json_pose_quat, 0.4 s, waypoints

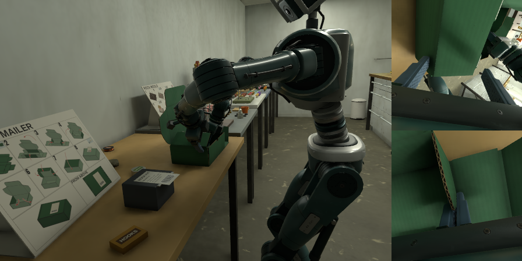R 472 -129 18, 39 0 -92, 1 -100 1, 3. L 405 102 113, 0 -73 -68, 1 -68 73, 94. Base. Camera 57 1056 393, 36 -90 -24, -93 -35 -6
{"right": {"position": [0.472, -0.129, 0.018], "rotation": [0.002, 0.980, 0.005, 0.201], "gripper": 0.003}, "left": {"position": [0.405, 0.102, 0.113], "rotation": [0.399, 0.917, 0.004, 0.000], "gripper": 0.094}, "base": [0.000, 0.000, 0.000]}

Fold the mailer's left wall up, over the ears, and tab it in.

{"right": {"position": [0.473, -0.130, 0.004], "rotation": [0.001, 0.980, 0.005, 0.201], "gripper": 0.000}, "left": {"position": [0.408, 0.099, 0.100], "rotation": [0.342, 0.939, 0.010, -0.020], "gripper": 0.066}}
